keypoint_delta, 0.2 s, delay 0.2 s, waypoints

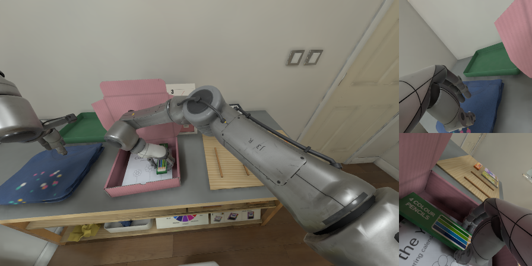R -172 508 387, 0 100 0, 99 0 13, 41, tips 14 20 134, 25 77 135, 6 78 135, -11 78 131. L -481 334 328, -14 98 11, 75 18 -63, 29, tips 15 -28 134, 25 -73 135, 6 -74 136, -11 -74 131. Base. Head -5 39. Camera 537, 0 63 77, 100 0 0

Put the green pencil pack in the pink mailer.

R501498502494500499502500501t500499500i500501500m500501500r500500501 L500500500504501497496499502t500500500i500500500m500500500r500499500 B500500500 E497503
